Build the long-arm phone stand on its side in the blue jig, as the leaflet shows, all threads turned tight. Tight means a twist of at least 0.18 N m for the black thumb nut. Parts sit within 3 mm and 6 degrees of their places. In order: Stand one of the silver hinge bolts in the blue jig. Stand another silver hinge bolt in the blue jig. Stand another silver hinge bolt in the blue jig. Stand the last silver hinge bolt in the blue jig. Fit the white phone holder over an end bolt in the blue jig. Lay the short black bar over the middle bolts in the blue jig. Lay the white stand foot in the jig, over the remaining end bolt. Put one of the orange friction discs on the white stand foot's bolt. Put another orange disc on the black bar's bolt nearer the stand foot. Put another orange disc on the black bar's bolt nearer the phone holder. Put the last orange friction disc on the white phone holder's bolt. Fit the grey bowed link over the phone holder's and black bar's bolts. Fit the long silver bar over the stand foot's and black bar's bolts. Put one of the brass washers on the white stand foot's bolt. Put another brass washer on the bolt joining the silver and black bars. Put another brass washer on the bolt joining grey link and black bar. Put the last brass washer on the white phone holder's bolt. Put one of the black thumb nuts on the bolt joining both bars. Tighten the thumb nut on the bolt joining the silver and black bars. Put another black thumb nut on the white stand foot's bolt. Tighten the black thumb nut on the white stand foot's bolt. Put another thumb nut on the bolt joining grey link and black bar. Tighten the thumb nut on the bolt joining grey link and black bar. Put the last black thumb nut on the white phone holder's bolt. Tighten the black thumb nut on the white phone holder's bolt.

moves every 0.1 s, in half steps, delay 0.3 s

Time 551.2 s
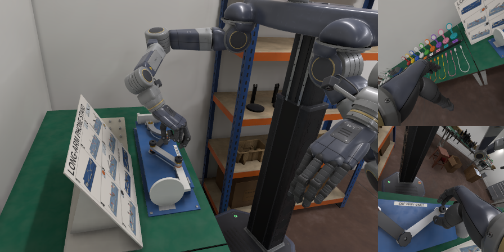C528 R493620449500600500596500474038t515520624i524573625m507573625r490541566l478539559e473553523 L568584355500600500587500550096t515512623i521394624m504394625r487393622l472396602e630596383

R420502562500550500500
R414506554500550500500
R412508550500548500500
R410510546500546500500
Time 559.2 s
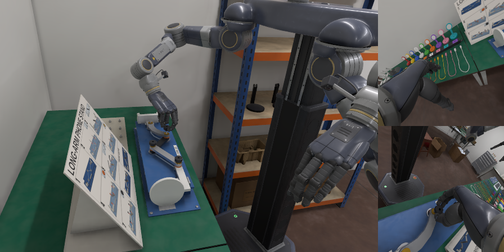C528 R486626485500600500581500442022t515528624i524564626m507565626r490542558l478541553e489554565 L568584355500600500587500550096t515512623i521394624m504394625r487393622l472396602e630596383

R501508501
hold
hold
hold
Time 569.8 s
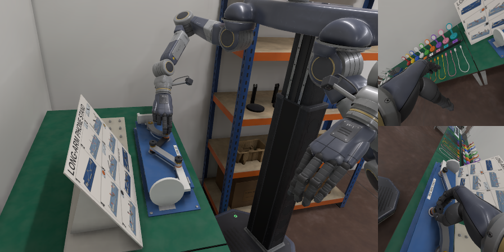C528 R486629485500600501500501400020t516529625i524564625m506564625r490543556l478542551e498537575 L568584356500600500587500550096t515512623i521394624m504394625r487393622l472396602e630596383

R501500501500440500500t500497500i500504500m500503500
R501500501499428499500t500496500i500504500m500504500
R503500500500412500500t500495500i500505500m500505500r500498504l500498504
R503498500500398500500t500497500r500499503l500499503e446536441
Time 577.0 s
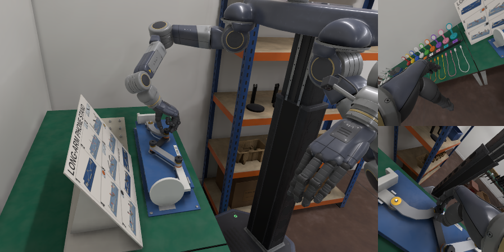C528 R486629485500600500597500524020t515529625i524563625m506564626r491541558l479540552e477550543 L568584355500600500587500550096t515512623i521394624m504394625r487393622l472396602e630596383

R501500501500596500500r499501499l500501499
R501498501500596500500
R501498501500594500500e559500575
R501500501500594500500t503518495r500502499
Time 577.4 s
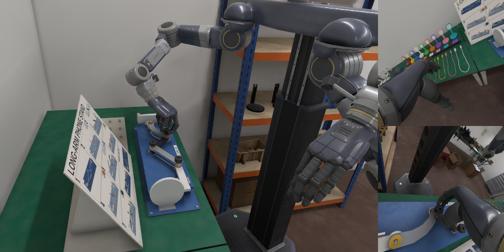C528 R486629485500600500592501462020t515529625i524564625m507564626r490541557l478541551e483552556 L568584356500600500587500550096t515512623i521394624m504394625r487393622l472396602e630596383

R503500500499592501500
R503498500499580501500
R501500501500566500500
R500500500501558501500t502517495m499491497
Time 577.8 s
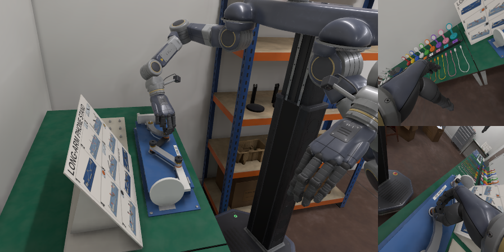C528 R486629485500600501543501410020t516529625i524564625m507564626r490543556l478542551e495551572 L568584356500600500587500550096t515512623i521394624m504394625r487393622l472396602e630596383

R500498500500538500500t501508498i500496499m499496499e482434478
R503498500499510499500t499500500i500501500m501500500
R501500501500478500500t500498500i500502500m501502500e512540516
R500500503500448500500t500498500i500503500m501503500
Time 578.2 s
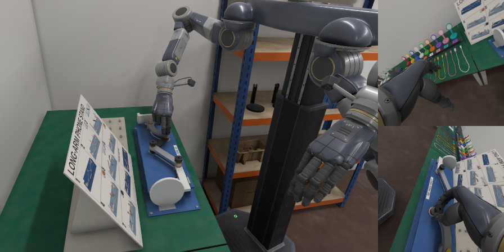C528 R486629485500600501494501400020t516529625i524564625m506564626r490543556l478542551e497535574 L568584355500600500587500550096t515512623i521394624m504394625r487393622l472396602e630596383

R501498501500432500500t500497500i500504500m500504500
R503498500500418500500t500495500i500506500m500507500r500498502l500499502
R503500500500404500500i500504500m499505499r500499504l500499503
R501500501499394499500t499498499r500498507l501498506e443532432
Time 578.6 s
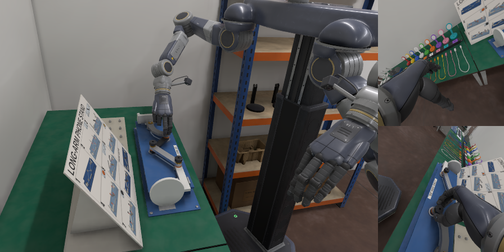C528 R486629485500600501526501403026t516526625i524567625m507567626r490543556l478542551e498546576 L568584356500600500587500550096t515512623i521394624m504394625r487393622l472396602e630596383

R501500501500392500500l500500504
R501500501500394500500r500500504l500500502
R501498501500394500500m500499500r500500502l500500502
R503498503501392501500r500500502
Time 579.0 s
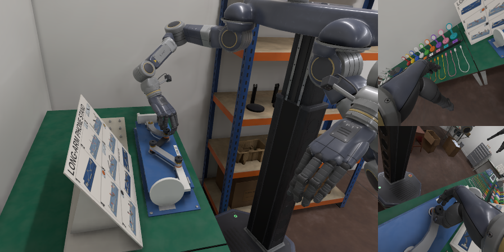C528 R486629485500600500581500441034t515522624i524571625m506572625r490541561l478540555e490552567 L567584355500600500587500550096t515512623i521394624m504394625r487393622l472396602e630596383

R502500504501392501500
R500500503500394500500r500500502l501500501
R500498503500394500500i500499500r500499501l501499502
R501498501500394500500t500504500i500495500m500496500r500499501
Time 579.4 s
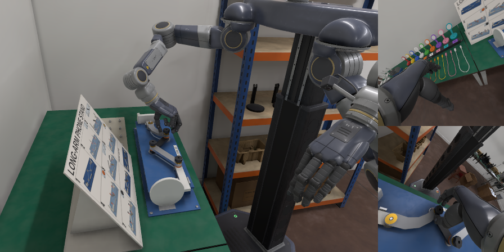C528 R486629485500600500596500530034t515522624i524571625m506571625r490541565l478540558e476550542 L568584355500600500587500550096t515512623i521394624m504394625r487393622l472396602e630596383

R501500501500394500500
R501500501500422500500i500495500m500496500
R501498501500468500500t500503500i500495500m500496500
R500500503500494500500t500503500i500495500m500496500
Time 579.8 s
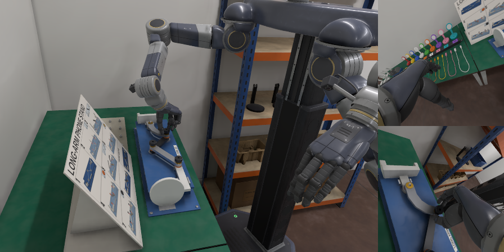C528 R486629485500600500552500585030t515524624i524568625m506569625r490540566l479539560e473546529 L568584355500600500587500550096t515512623i521394624m504394625r487393622l472396602e630596383

Rt500500501i500495500m500496500
Ri500499500m500501500
Rt501507498i499497499m500499499r500500499l500501499
Rt501515496i499495498m500496498r500500497l500500498
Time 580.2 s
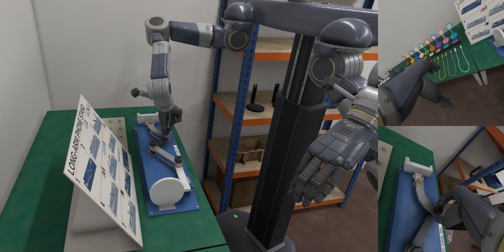C528 R486629485500600500529500596023t515526624i524563626m506565625r490540566l479539560e473544524 L568584355500600500587500550096t515512623i521394624m504394625r487393622l472396602e630596383

R501500501500510500500t501518495i498492498m500493498l501500497
R501500501500546500500t501515495i498492497r500500497l501500497
R501500501499580501500t501515496i498490497m500492497r500500497e505522545
R503500503499592501500t502515496r500500497l501500497
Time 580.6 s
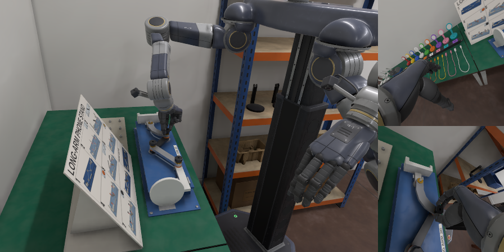C528 R486629485500600500530500595021t515528624i524563626m506564625r490540564l479539558e473544524 L568584355500600500587500550096t515512623i521394624m504394625r487393622l472396602e630596383

R501500501500594500500t503515496r500500497
R501500501500594500500
R501498501500594500500i499492498r500501497l500501498
R501498501500594500500
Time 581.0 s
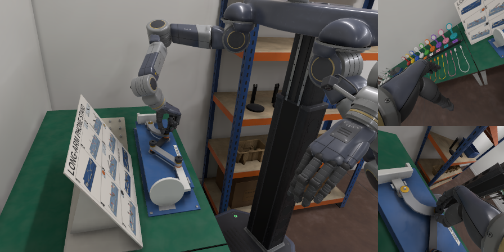C528 R486629485500600500578500562020t514528624i524562625m506564625r490540561l479539555e474548532 L568584355500600500587500550096t515512623i521394624m504394625r487393622l472396602e630596383

R501500501499594501500
R501500501499594501500r500501498l500501499e546512587
R501500501500594500500
R501500501500596500500
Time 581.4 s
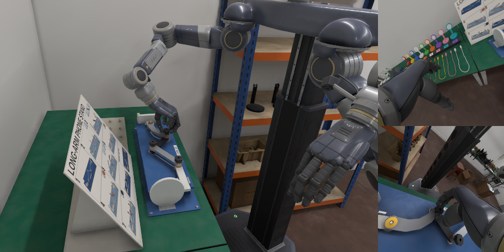C528 R486629485500600500599500485020t514528624i524562626m507564625r490541558l479540552e481551552 L568584355500600500587500550096t515512623i521394624m504394625r487393622l472396602e630596383

R501500501499596501500t504516495r499501499l500501499
R500500500499594501500
R500500500500590500500e545474546
R501498501500578500500
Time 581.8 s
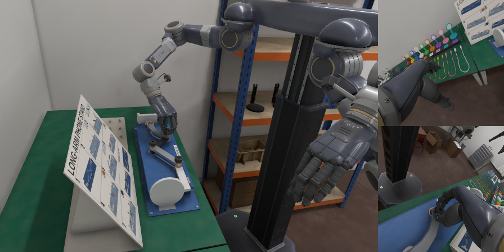C528 R486629485500600500563500422020t514528624i524562626m507564625r490541556l479541551e492551570 L568584356500600500587500550096t515512623i521394624m504394625r487393622l472396602e630596383

R500500503500564500500
R499500501500556500500t503513497m499493498r500501500
R500500500500532500500t501505499i499497499m500497499e480438477
R501500501500502500500t500499500i500501500m500501500r500499500
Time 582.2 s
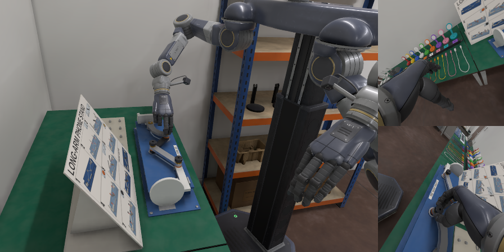C528 R486629485500600500508500400020t515528624i524562626m507564625r490542556l478542551e499542577 L568584356500600500587500550096t515512623i521394624m504394625r487393622l472396602e630596383

R501500501501472501500t500499500i500502500m500502500r500499500e512548516
R500500503501444501500t500498500i500503500m500503500
R503500503499430499500t500497500i500504500m500504500
R503498500499416499500t500495500i500508500m500506500r500500503l500499503
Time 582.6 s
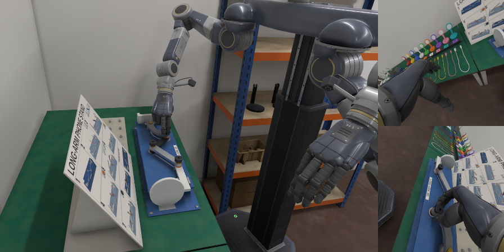C528 R486629485500600501503501400023t515526624i524564626m506565625r490542556l478542551e498540576 L568584355500600500587500550096t515512623i521394624m504394625r487393622l472396602e630596383

R501498499500400500500t500497500m500504500r500499503
R501500499500394500500i499503499r500499507l501498506
R501500501500392500500
R503498503500392500500l500500503
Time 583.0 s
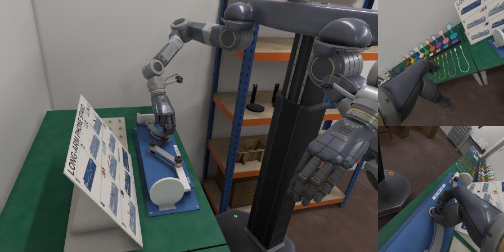C528 R486629485500600500554500416032t515523624i524570626m506570625r490541558l478541552e496549573 L568584356500600500587500550096t515512623i521394624m504394625r487393622l472396602e630596383

R503498503500394500500r500500502l500500502e450498409
R502500504500394500500r500500502l500500502
R500500503500394500500r500500502
R500500503501394501500
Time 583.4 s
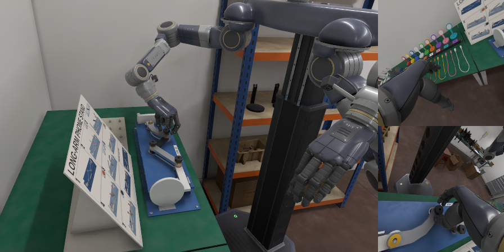C528 R486629485500600500598500482034t515522624i523571625m506571625r490540563l478540557e482551556 L567584355500600500587500550096t515512623i521394624m504394625r487393622l472396602e630596383

R501500501500394503500t500502500i500499500m500498500r500500501
R501498501500394500500t500504500i500497500m500496500
R500498503500396500500t500504500
R501500501500430500500t500504500i500497500m500496500
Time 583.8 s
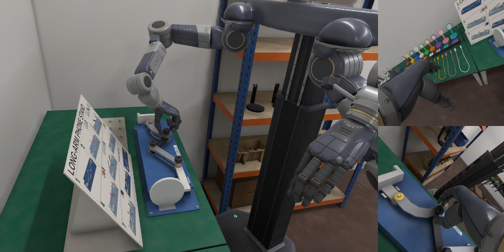C528 R486629485500600500573501568034t515522624i523571625m506571625r490540566l478540559e474548532 L568584355500600500587500550096t515512623i521394624m504394625r487393622l472396602e630596383

R501500501500474500500t500504500i500497500m500496500
Ri500497500m500496500
Rt500499500i500497500m500501500
Ri500497500m500501500
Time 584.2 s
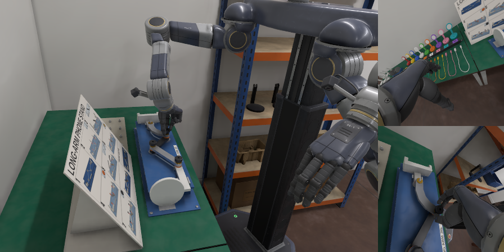C528 R486629485500600500529500596026t515526624i523568625m506566625r490540566l478540559e473544524 L568584355500600500587500550096t515512623i521394624m504394625r487393622l472396602e630596383

Ri500497500
R501500501500516500500i500496500
R501500501500554500500t500504500i500501500m500499500
R501500501500584500500t501509498i500499499m500497499r500500498l501500499
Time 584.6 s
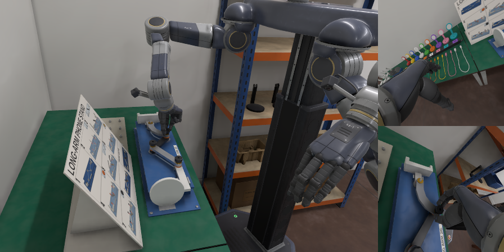C528 R486629485500600500529500596025t515525624i523564625m506566625r490540566l478540559e473544524 L568584355500600500587500550096t515512623i521394624m504394625r487393622l472396602e630596383

R501500501500594500500i500498499m500496499r500500497l501500497
R503500503500594500500i499496499e515528567
R503498503499594501500t501507499i499495499m500496499r500500497
R503498503499594501500t501509498i499495499m500495498r500500497l500500498
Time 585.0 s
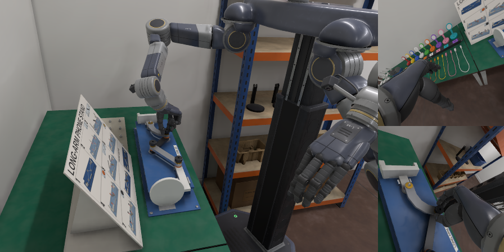C528 R486629485500600500575500566022t515528624i524564625m506566625r490540564l479540558e474547532 L568584355500600500587500550096t515512623i521394624m504394625r487393622l472396602e630596383

R501498501500594500500l500500498
R501500501499594499500t502512497i499494498m500494498r500500497l500501498
R501500501500594500500l500501498
R501498501500594500500r500501497l500501498
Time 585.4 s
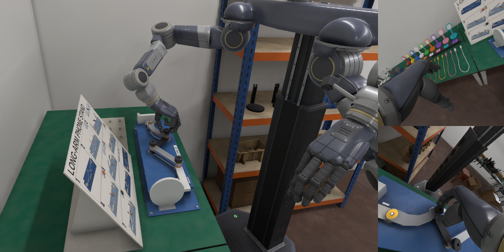C528 R486629485499600500600501499021t514528624i524564625m506565625r490540561l479540555e479552549 L568584356500600500587500550096t515512623i521394624m504394625r487393622l472396602e630596384

R501498501500594500500
R501500501499596501500t503513497i499493499m499494498r500501498l500501498
R500500500499596501500t503515496i499493498m499493498r500501498
R500498500500588500500t503516496i499492498
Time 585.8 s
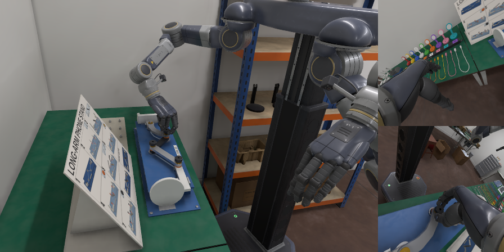C528 R486629485500600501574500433021t514528624i524563625m507564625r490541558l478541553e490552567 L568584356500600500587500550096t515512623i521394624m504394625r487393622l472396602e630596383

R500500500500574500500r499501499e524460524
R500500500500562500500m500493497r499502499
R501500501500554500500t502511497i499494498m500494498r500501500e483420480
Rt501504499i499498499m500498499
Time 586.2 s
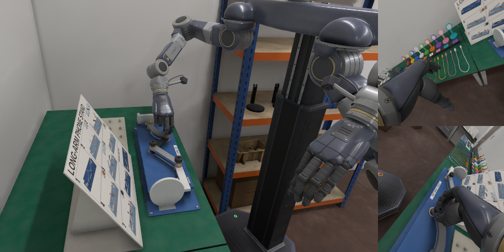C528 R486629485500600501523501403020t515529624i524563625m506564625r490542556l478542551e498547575 L568584356500600500587500550096t515512623i521394624m504394625r487393622l472396602e630596383

R501498501500496500500t500499500i500501500m500501500r501499500
R501500501500464500500t500498500i500502500m500503500r500499500e512556516
R501500501500440500500t500497500i500503500m500504500
R501498501499428499500t500496500i500504500m500504500
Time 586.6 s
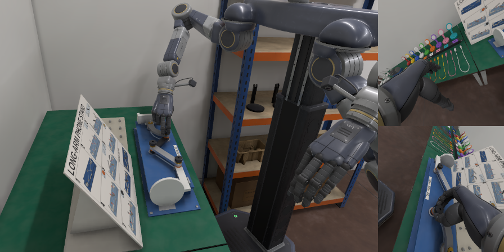C528 R486629485500600501496501400022t515527624i524564625m506565625r490542556l478542551e497536575 L568584355500600500587500550096t515512623i521394624m504394625r487393622l472396602e630596383

R501498499499412499500t500496500i500506500m500504500r500499504l501498502e469552469
R501500499499400501500i500504500l501497503
R501500501500394500500r500499507l500498505
R501498501500392500500
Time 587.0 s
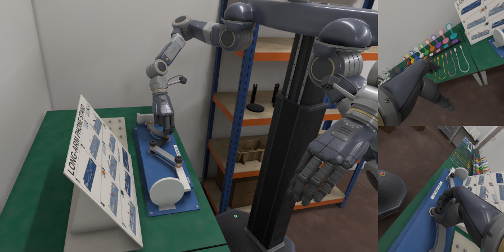C528 R486629485500600500549500413031t515524624i524569625m506569625r490541557l478541552e495550573 L568584356500600500587500550096t515512623i521394624m504394625r487393622l472396602e630596383

R503498503500392500500r500500504l500500503
R503500503501392501500
R501500501501394501500r500500502l501500502
R500500503500394500500
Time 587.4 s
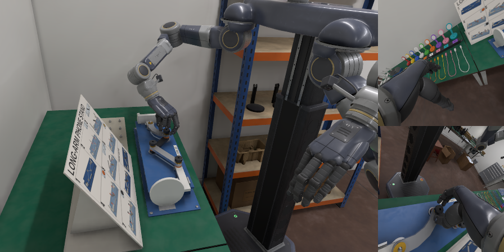C528 R486629485500600499597500476034t515522624i524571625m506571625r490540564l478539557e482552555 L567584355500600500587500550096t515512623i521394624m504394625r487393622l472396602e630596383

R500498503500394500500l500500502
R501498501500394500500t500504500i500497500m500496500
R501500501500394500500t500505500i500496500l500500501
R500500503500402500500i500496500m500496500
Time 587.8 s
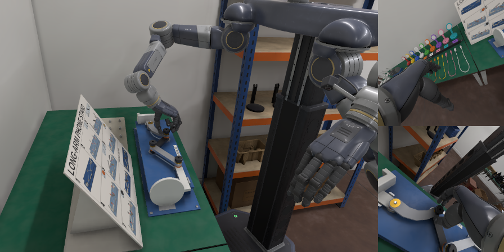C528 R486629485500600500583500555034t515522624i524571625m506571625r490540566l479539559e474548535 L568584355500600500587500550096t515512623i521394624m504394625r487393622l472396602e630596383

R501500501500440500500t500504500i500496500m500495500
R501500501500480500500t500501500i500496500
Rt500499500i500496500m500498500
Ri500496500m500501500
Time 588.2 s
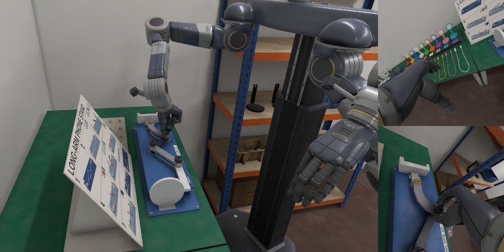C528 R486629485500600500531500595025t515527624i524566625m506566625r490540566l479539560e473544524 L568584355500600500587500550096t515512623i521394624m504394625r487393622l472396602e630596383

Ri500495500
Rt500506499i499499500m500498499
R501500501499522501500t501512498i499498499m500495499r500500498l500501498
R501500501499560501500r500500497l501500497e503520532
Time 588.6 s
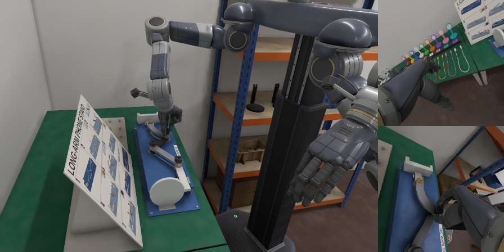C528 R486629485501600500529500596024t515525625i524562626m506566625r490540566l479539560e473544524 L568584355500600500587500550096t515512623i521394624m504394625r487393622l472396602e630596383

R501500501500588500500i499496498m500495498l501500497
R502500504500596500500t501510497i499494498m500494497r500500497l501501498
R503500503500594500500r500500497l500500498
R501498501500594500500t502511497m500494498l500500498
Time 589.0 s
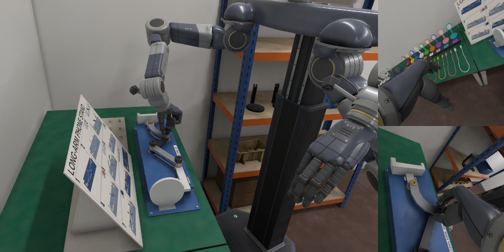C528 R486629485500600500557500582021t515528624i524564625m506565626r490540564l479539557e473546527 L568584355500600500587500550096t515512623i521394624m504394625r487393622l472396602e630596383

R501498501500594500500r500500497l500500498
R501500501500594500500l500501498
R501498501499594501500t503512497r499501497l500501498
R501498501499594501500t502510498l500501498
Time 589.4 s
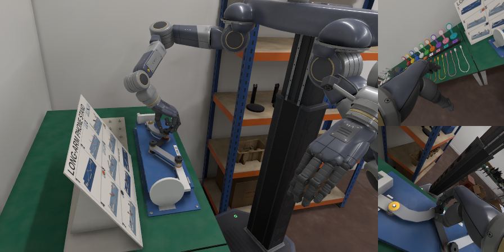C528 R486630485500600500599500514021t514528624i524563625m506564625r491540560l479540554e477550545 L568584355500600500587500550096t515512623i521394624m504394625r487393622l472396602e630596383

R501500501500594500500t502512497l500501498e552510579
R501500501500596500500t502514496i499494498m500493497r500501499
R501498501500596500500t503515496i499493498m500492497l500501499
R501498501500594500500t503514496m500493497r500501499
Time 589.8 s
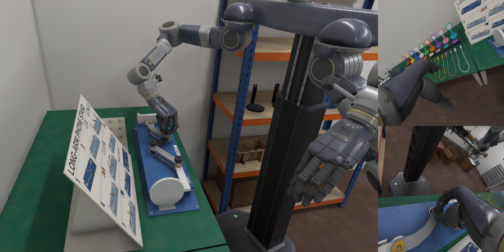C528 R486630485500600501583501444021t515528624i524563625m506564625r490541557l478541552e487552563 L568584356500600500587500550096t515512623i521394624m504394625r487393622l472396602e630596383

R501500501499586501500t503515496m499492497r500501499
R501500501499570501500r500501499e521458522
R500500500500560500500
R500500500500548500500t502510498i499495499m500495499
